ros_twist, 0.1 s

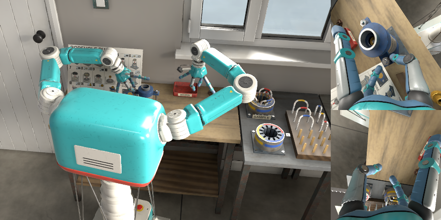R 438 -282 237, 1 1 -100, 92 -38 1, 28, tips 0 -21 124, 96 0 109, 0 21 123, -96 0 108. L 408 35 185, 14 -48 -87, -95 -31 2, 28, tips 0 21 123, 94 0 110, 0 -21 123, -96 0 109. Camera -933 -469 1247, 74 18 -65, 25 -97 2

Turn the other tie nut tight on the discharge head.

right_twist: {linear: {x: 0.000, y: 0.000, z: 0.000}, angular: {x: 0.00, y: 0.00, z: 0.00}}
right_gripper: {position: 0.028}
right_thumb: {thumb_x: 0.000, thumb_y: 0.000, thumb_z: 0.000}
right_index: {index_x: 0.000, index_y: 0.000, index_z: 0.000}
right_middle: {middle_x: 0.000, middle_y: 0.000, middle_z: 0.000}
right_ring: {ring_x: 0.000, ring_y: 0.000, ring_z: 0.000}
left_twist: {linear: {x: 0.003, y: -0.013, z: -0.021}, angular: {x: 0.00, y: 0.00, z: 0.00}}
left_gripper: {position: 0.028}
left_thumb: {thumb_x: 0.000, thumb_y: 0.000, thumb_z: 0.000}
left_index: {index_x: 0.000, index_y: 0.000, index_z: 0.000}
left_middle: {middle_x: 0.000, middle_y: 0.000, middle_z: 0.000}
left_ring: {ring_x: 0.000, ring_y: 0.000, ring_z: 0.000}
